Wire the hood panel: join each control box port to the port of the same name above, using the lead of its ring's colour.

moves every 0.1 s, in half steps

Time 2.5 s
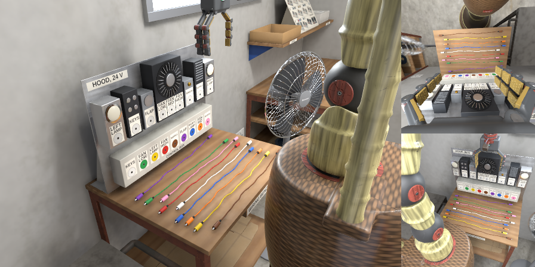C528 R508554497500600501442501418132e567448419

R502498499
R502500499
R502508499e495512504
R504520498e497526503
R503532497e497538503
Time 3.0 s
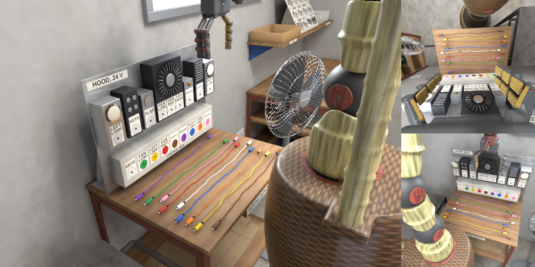C528 R508558497500600500442501418132e567450419

R503540497e495542504
R502548499e494544507
R502548499e494546507
R502546499e496546506
R502542499e495546504
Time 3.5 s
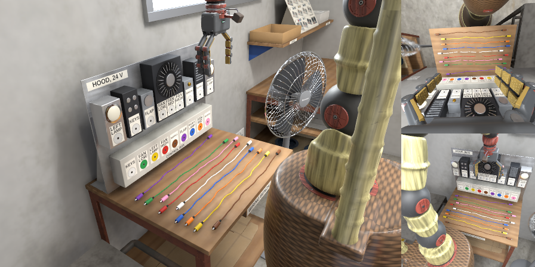C528 R508571497500600500442501418132e567461420

R502540499e495544504
R502536499e497544503
R502538499e497544503
R502542499e495544504
R504540498e495544504
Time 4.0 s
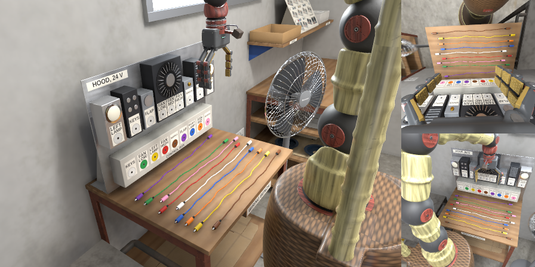C528 R508582497500600500442501418132e567473420

R502538499e497544503
R502538499e497544503
R501540497e495544504
R502540499e495544504
R502540499e497544503
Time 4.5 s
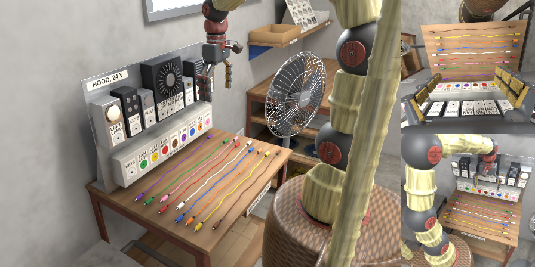C528 R508593497500600501442501418132e567484420

R504540498e497544503
R504540498e497544503
R502536499e497544503
R502528499e498542501
R501518497e498532501
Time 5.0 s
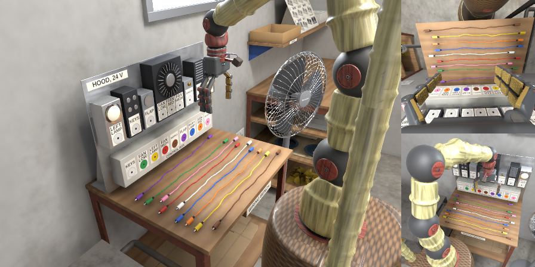C528 R508603497500600501442501418132e567495419

hold
R502500499
hold
hold
hold
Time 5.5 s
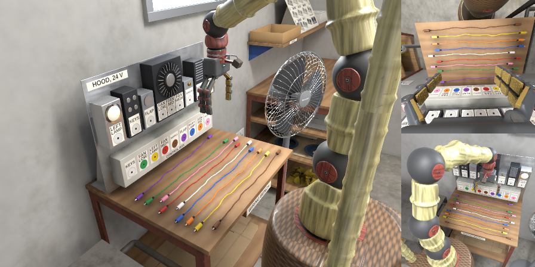C528 R508604497500600501442501418132e567497419

R498492501502500504460
R492486506506500508460
R483476512512500517460
R475468518517500523500
R470460520519500529500
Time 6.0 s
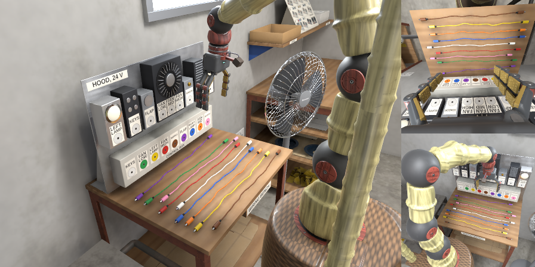C528 R504598501487599509442500418124e571496415

R466460522521500528460
R467460524522500530460
R465462524520500530460
R467460524520500530460
R469462523519500529460
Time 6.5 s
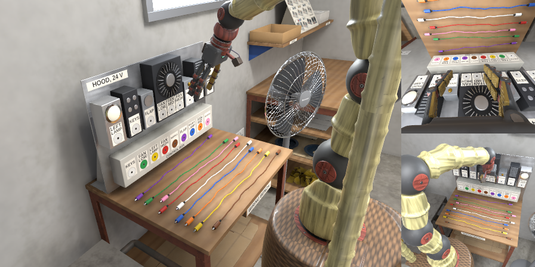C528 R494589507463589526442500418079e577495407

R474466520518500525460
R479472516515500519460
R487482510511500515460
R492488506507500510463
R497492503
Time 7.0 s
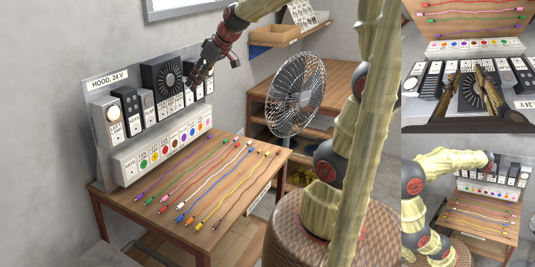C528 R490584510451580535442500418034e579496404

hold
hold
hold
R504498498
hold
R504496498
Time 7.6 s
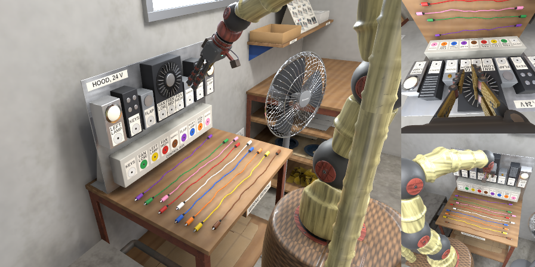C528 R490584510451580535442500418019e579496404

R505496498
hold
hold
hold
R500504489499494498500
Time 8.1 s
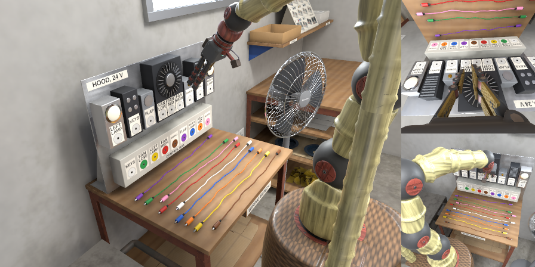C528 R490584510451580534443500418019e579496403

R497512479498488496500
R494524463498480495500
R492534449495472494500
R492540438494466492500
R491544436495464489500
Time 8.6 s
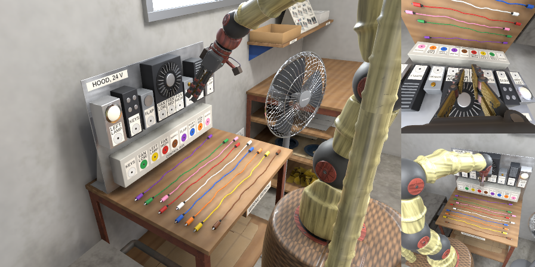C528 R488592498450584520463500407019e579496404

R489544437495464489500
R488544438495464489500
R489544437497464488500
R489546437497464488500
R489544435499464487500
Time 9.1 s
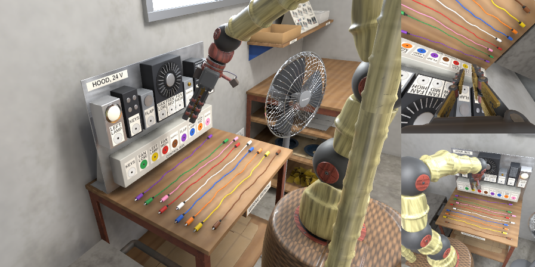C528 R484605482456590503494500400019e576497408

R489544435500464489500
R490544434500464489500
R490544434500464489500
R489544435501464488500
R487544436501464488500
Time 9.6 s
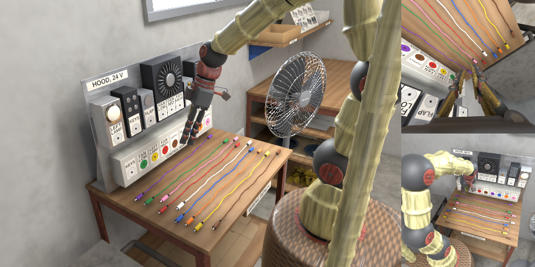C528 R481617465467594492526501404019e571498411

R487544436501464488500
R489544435504464489500
R490544434505464491500
R490544434505464491500
R489544435505464491500
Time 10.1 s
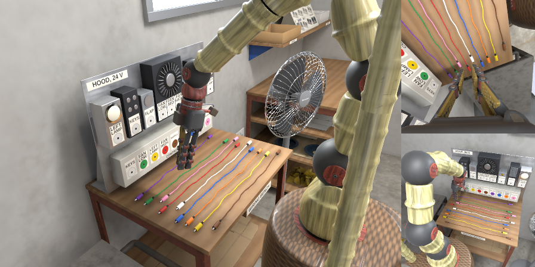C528 R477630448481597487556500417019e564500413

R489544435507464490500
R489544435507464490500
R489542435506466493500
R491540441506470495500
R494532448505474496500
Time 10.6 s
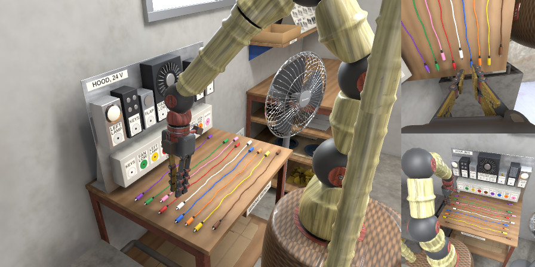C528 R473642431492599490578500437019e553503413

R496524462504484498500
R498516477500492500500
R501506488
hold
hold
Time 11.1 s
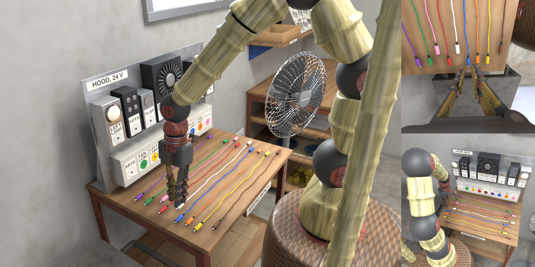C528 R473645426493599490582500442019e550504412

hold
hold
hold
R502496504
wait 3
R505508502
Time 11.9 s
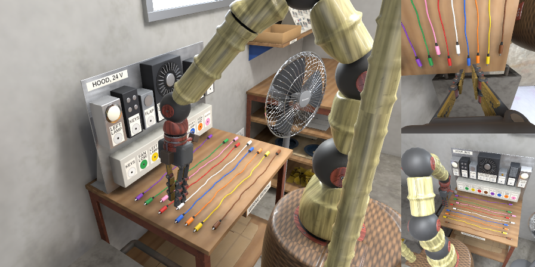C528 R472645427493599490581500442019e550504412

R507520506
R511538510
R512548512
R512548512
R509538509
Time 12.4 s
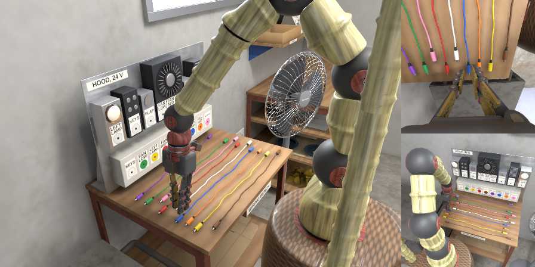C528 R474655429493599490581500442019e544507415

R508526508
R508522503502500499500
R505514502
R503510503
R503504503
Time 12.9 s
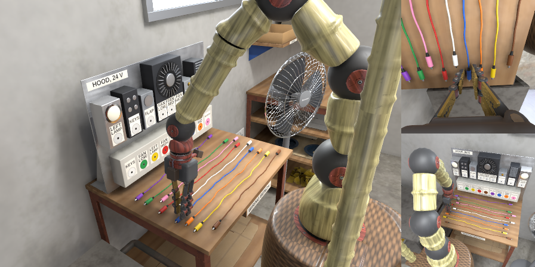C528 R475661430494599491582500442019e540509417

hold
hold
hold
R502500499
R502504499
R503508501
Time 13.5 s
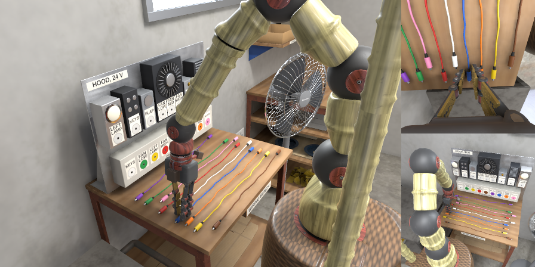C528 R475663430494599491582500442019e539510417

R503508501
R503506501
R503496501
hold
hold
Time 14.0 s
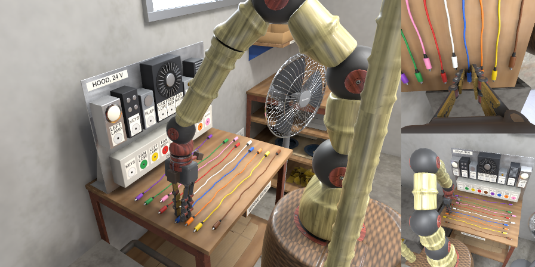C528 R475663430494599491581500442019e539510417

hold
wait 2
R504500498
R504502498499498503481
hold
hold
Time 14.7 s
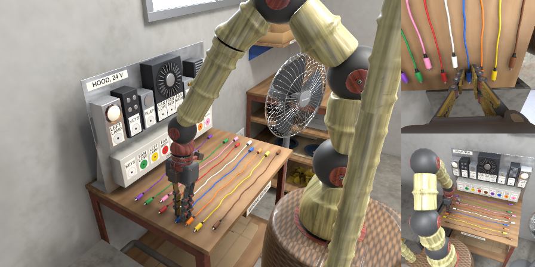C528 R475663430493599490582500443018e539510417

hold
hold
hold
hold
hold
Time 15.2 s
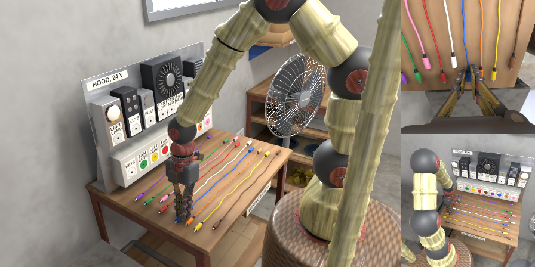C528 R475664430493599490582500443012e539511417

hold
hold
R501482502
R501460502500502500500
R504430505500506500500
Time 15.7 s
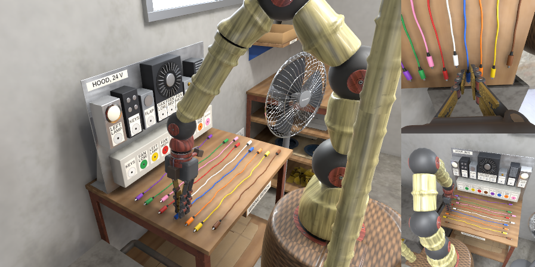C528 R475659430493599490581500442011e541509416

R509410511500512500500
R513398529498520501500
R519398546497524499500
R519400557497528499500
R519400562500528500500
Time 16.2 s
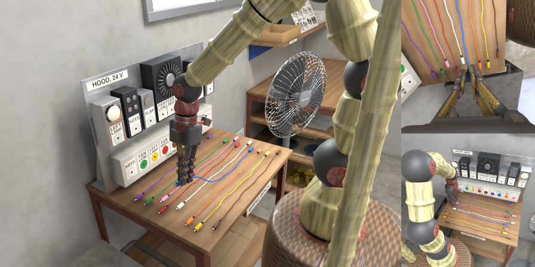C528 R479634440490599491568500427011e559501413

R521398561500530500500
R522398560500530500500
R522398560500528500500
R521400563500528500500
R523400566500530500500
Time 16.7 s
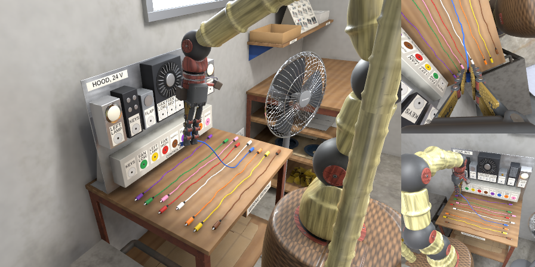C528 R484608456486599493547500412011e572497408

R525404570500530500500
R526414578500530500500
R530426587500530500500
R533450599500530500500
R537470608500530500500
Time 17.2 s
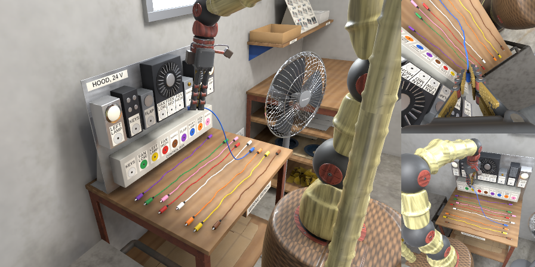C528 R491590478484599496523500403011e574496408

R540488614500530500500
R539494616501530502500
R540498614503530501500
R540500614503530501500
R538502610503530501500
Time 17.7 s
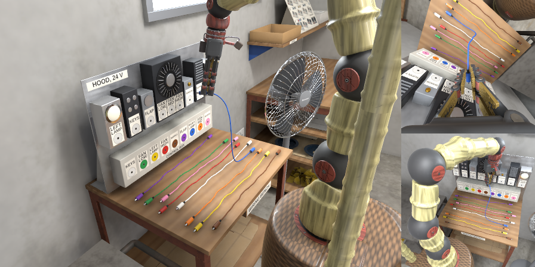C528 R501589507482598500496499400011e569497420

R535508603502530499500
R528524582502528499500
R520546559503526501500
R508576533503528501500
R501600517503530501500
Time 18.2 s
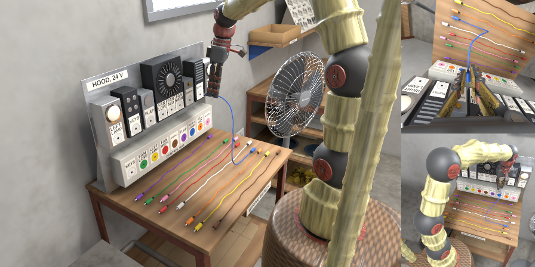C528 R506602524482598504472499404011e565500432

R494614507503530501500
R491614504503530501500
R489616505501530502500
R487616506501528502500
R479610512501524502500
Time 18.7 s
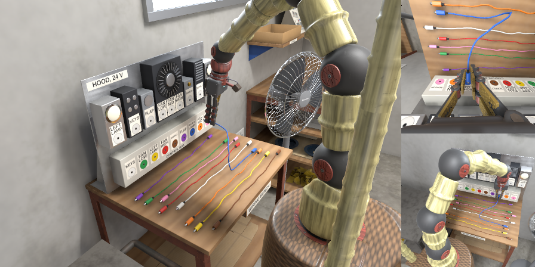C528 R502631526483598509448499414011e558506441

R471600517503520501500
R467576519503512501500
R467552519
R476526515
R483510510
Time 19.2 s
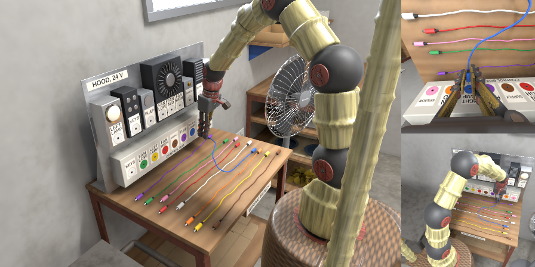C528 R495647532484598511442500418011e550515452

R488500508
R491498504
R495498502
hold
R499498498
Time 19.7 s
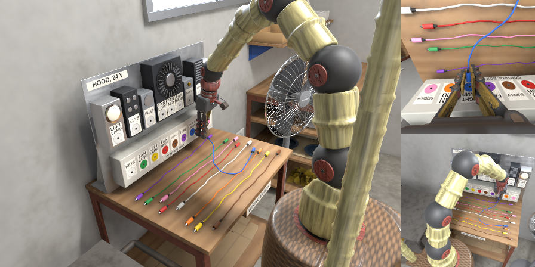C528 R493647533484598511442500418011e549516454

hold
hold
hold
hold
hold
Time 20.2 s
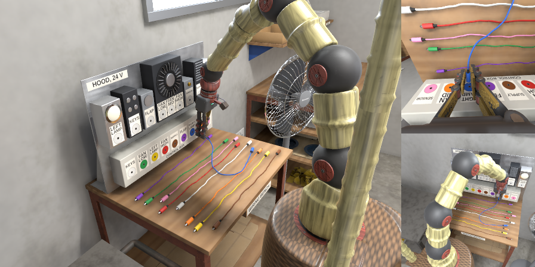C528 R493647533484598511442500418011e548516454

R500496496
hold
hold
hold
hold
